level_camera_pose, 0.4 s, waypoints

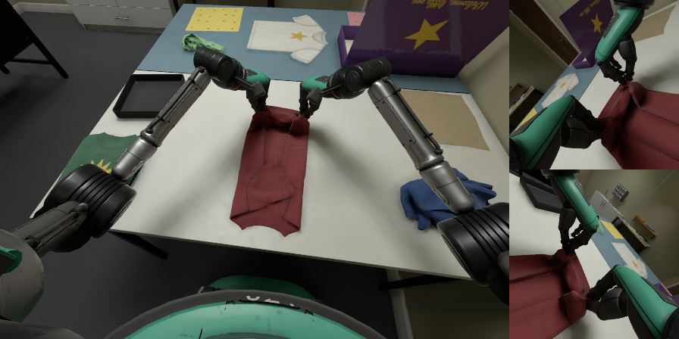R 141 437 477, -4 100 9, -47 -10 88, 0, tips 14 37 125, 21 51 126, 4 53 126, -13 47 122, -28 48 110. L 8 434 498, 7 99 9, -66 11 -74, 0, tips 15 -40 125, 21 -50 126, 4 -50 126, -12 -48 122, -28 -49 110. Base. Head 6 51. Camera 1296, -1 84 54, 100 1 0
R535609369496600509453490588000t500500500i500500500m500500500r500500500l500500500 L502608375507599509434511426000t500500500i500500500m500500500r500500500l500500500 B500500500 E500500

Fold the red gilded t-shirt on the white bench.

R535609369495600508453491588000t505536483i498480491m501489494 L502609374507599508434511426000t504466483i497519492m501510495l500499500
